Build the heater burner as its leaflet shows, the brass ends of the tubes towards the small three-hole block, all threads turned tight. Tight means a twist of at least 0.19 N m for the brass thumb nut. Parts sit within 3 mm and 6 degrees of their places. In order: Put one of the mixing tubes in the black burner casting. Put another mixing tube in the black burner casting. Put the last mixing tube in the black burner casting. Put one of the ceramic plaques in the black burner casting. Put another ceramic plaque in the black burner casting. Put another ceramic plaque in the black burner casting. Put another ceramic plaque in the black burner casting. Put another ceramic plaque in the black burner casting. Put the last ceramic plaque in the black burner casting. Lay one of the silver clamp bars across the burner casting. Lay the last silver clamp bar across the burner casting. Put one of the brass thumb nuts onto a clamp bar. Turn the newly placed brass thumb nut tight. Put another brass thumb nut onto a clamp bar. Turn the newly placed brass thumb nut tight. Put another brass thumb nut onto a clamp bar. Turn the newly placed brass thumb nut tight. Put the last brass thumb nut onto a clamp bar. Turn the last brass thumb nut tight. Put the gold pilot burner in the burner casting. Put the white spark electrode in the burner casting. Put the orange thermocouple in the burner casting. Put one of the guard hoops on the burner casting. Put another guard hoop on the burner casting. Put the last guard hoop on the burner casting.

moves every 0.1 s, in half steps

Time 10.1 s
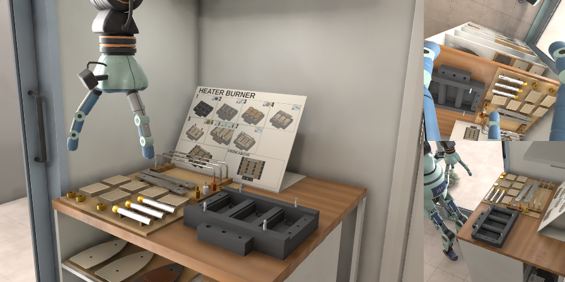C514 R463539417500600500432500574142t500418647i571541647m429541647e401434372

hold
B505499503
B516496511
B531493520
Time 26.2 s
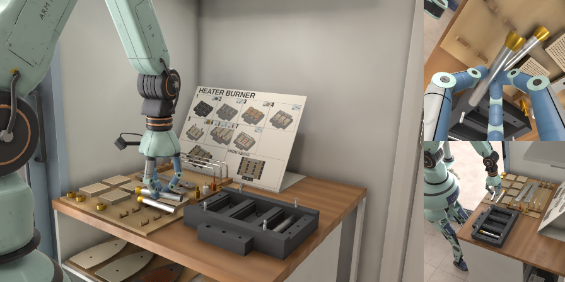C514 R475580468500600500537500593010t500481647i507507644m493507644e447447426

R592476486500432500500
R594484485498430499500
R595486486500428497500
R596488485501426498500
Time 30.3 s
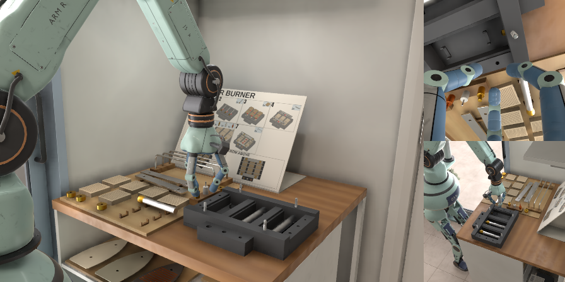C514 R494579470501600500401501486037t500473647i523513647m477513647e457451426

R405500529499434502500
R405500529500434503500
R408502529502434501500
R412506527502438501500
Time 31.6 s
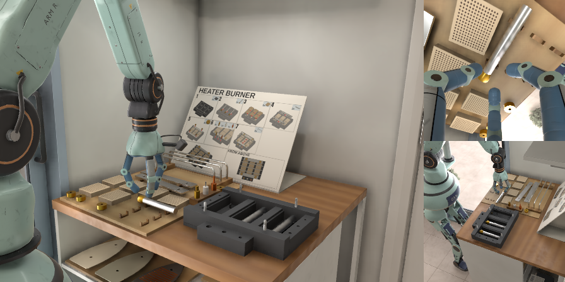C514 R462584481500600501439501421037t500473647i522513647m477513647e444450433

R500532500
R500538500
R500534500
R500520500
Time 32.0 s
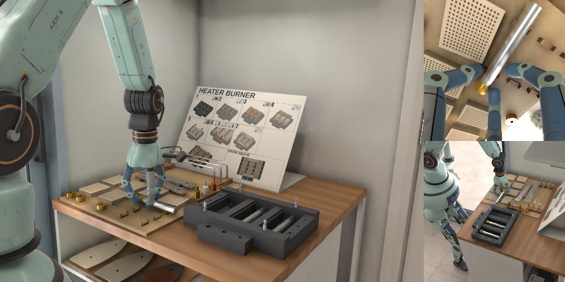C514 R462592481500600500439500421037t500473647i522513647m477513647e446454438

R501506498
hold
R500500500t500506500i494496500m506497500
Rt500512500i489493500m511494500
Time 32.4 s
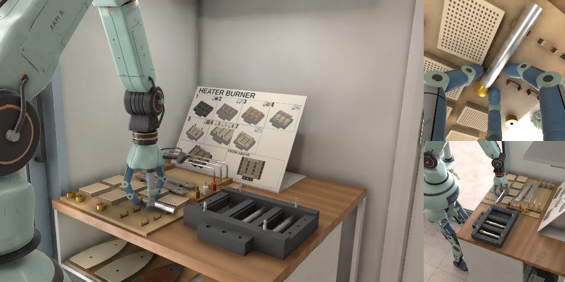C514 R462592481500600500439501421031t500476647i520512647m479512647e446455438

Rt500512500m511494500
Rt500501499i498499498m502498498
Rt500503496i497497496m502497496
Rt500507495i494495494m505495495
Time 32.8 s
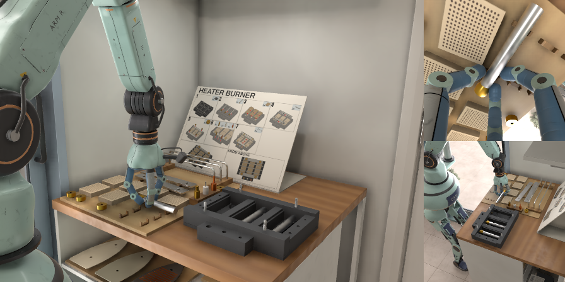C514 R462592481500600501439501421020t500479646i514509645m486509645e446455438

Rt500505497i496497497m503497497
Rt500505499i498498499m502498499
hold
hold
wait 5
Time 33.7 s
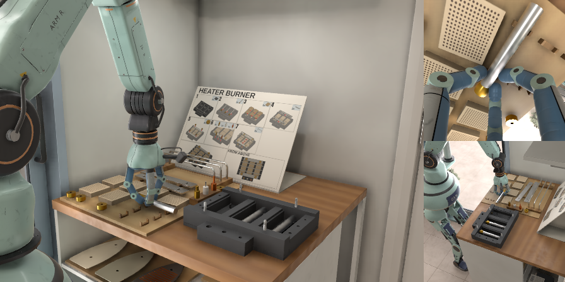C514 R462592481501600501439501421016t500480646i512508644m488508644e446455438

R504478498500512500500
R508458496500528500500
R515458494500548500500t500505498i498497499m502497499
R522472492499564502500t500506498i496497499m503496499
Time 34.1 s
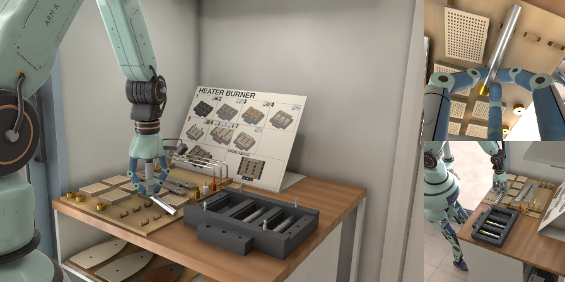C514 R465585480501600501420501440012t500484645i511506643m489507643e445451433

R525484491499572502500t500506498i496497498m504496498
R525490491500574500500t500505498i495497498m505497498
R525492491500574500500t500499503i503502504m497501504
R525494491500576500500t500499503m497502504
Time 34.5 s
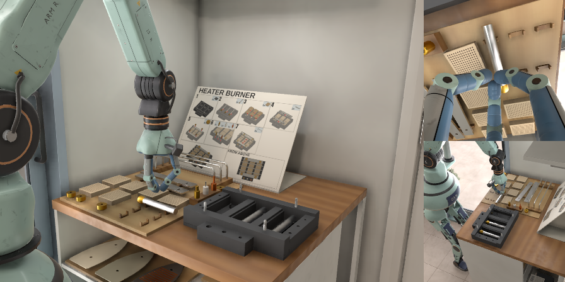C514 R470582477500600501400500492006t500487645i509505644m491505644e447450431

R523494493500570500500t500495502i506504503m494503503
R514496496500538500500t500502499i497498499m503498499
Rt500500501i501500500m499500500
Rt500504499i496498499m504498499
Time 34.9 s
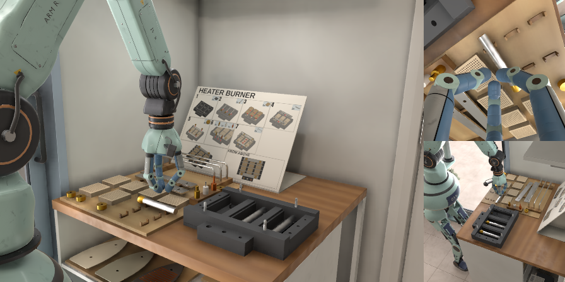C514 R473582477500600501401500517009t500486646i510506645m490506645e448450430

R500498500t500504499i495497498m505498498
R498488499502490497500t500501499i498499499m502499499
R495476496507478495500t500493501i507504501m493504501
R491482493509460492500t500487501i513508502m487507502
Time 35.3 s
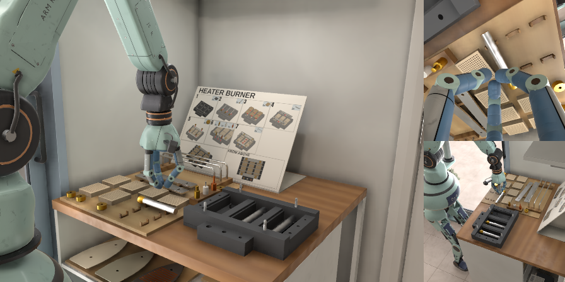C514 R472578476503600504400503505010t500485646i511506645m489506645e446448427

R489496491511444486500t500488501i513508502m488507502
R489504491511438483500i508505501
R487504490511436480500
R489504488510436477500m498501500
